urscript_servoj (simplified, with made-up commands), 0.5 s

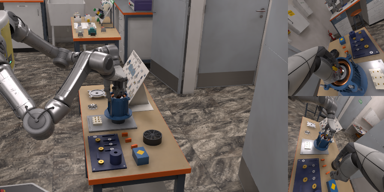R joints 30 45 -11 122 68 -90 -2, 588 -253 308, 0 0 -100, 63 78 0, 21, tips 14 25 134, 16 77 135, 7 47 80, -11 44 71. L joints 42 24 -36 97 55 -76 -12, 658 39 190, 0 0 -100, -41 91 0, 17, tips 16 -32 134, 25 -63 133, 7 -67 134, -11 -45 64. Torso joints 851. Base. Camera 413 -1610 963, 21 88 -43, 98 -22 4
right: servoj([0.5224, 0.7922, -0.1922, 2.1267, 1.1899, -1.5705, -0.0377])
right: rq_move(203)
right: set_thumb([0.014, 0.025, 0.134])
right: set_index([0.016, 0.077, 0.135])
right: set_middle([0.007, 0.047, 0.080])
right: set_ring([-0.011, 0.044, 0.071])
left: servoj([0.7391, 0.4223, -0.6249, 1.6917, 0.9683, -1.3272, -0.2165])
left: rq_move(214)
left: set_thumb([0.016, -0.032, 0.134])
left: set_index([0.025, -0.063, 0.133])
left: set_middle([0.007, -0.067, 0.134])
left: set_ring([-0.011, -0.045, 0.064])
set_torso([0.851])
set_base([0.000, 0.000, 0.0000])

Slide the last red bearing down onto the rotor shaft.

right: servoj([0.5216, 0.7922, -0.1921, 2.1282, 1.1895, -1.5704, -0.0371])
right: rq_move(202)
right: set_thumb([0.015, 0.025, 0.133])
left: servoj([0.7682, 0.4407, -0.6039, 1.7339, 0.9951, -1.3742, -0.1813])
left: rq_move(206)
left: set_index([0.025, -0.068, 0.134])
left: set_middle([0.007, -0.069, 0.135])
left: set_ring([-0.011, -0.044, 0.067])
set_base([0.000, 0.000, 0.0001])
